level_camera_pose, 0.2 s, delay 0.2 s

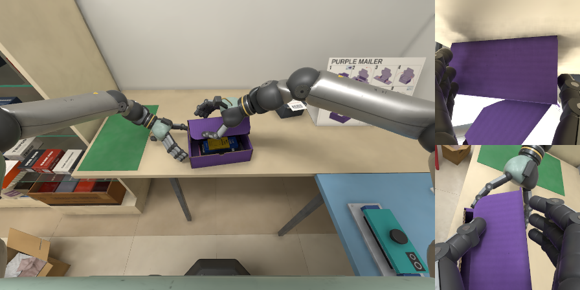R -44 400 428, -80 58 16, -14 -45 88, 52, tips 0 -36 144, 23 34 147, 0 34 147, -23 34 147. L -126 540 464, 80 59 -15, 19 -1 98, 126, tips 0 72 145, 23 -71 147, 0 -71 147, -23 -71 147. Base. Head 0 50. Camera 593, 0 77 64, 100 0 0
R489600357420558516486455588052t500500500i500500500m500500500r500500500 L469635366580559485519499598126t500500500i500500500m500500500r500500500 B500500500 E500500

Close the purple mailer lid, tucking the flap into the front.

R489609357418553524487443581053t500499501i500501500 L469635366580559485519499598125t500499500
